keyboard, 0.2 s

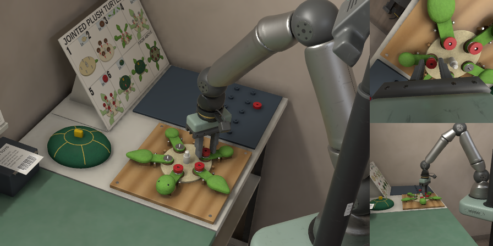R 125 1067 1278, 1 100 0, -88 1 -47, 33. Base. Camera 1104, 4 61 79, 100 -6 0

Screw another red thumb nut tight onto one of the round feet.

> q2
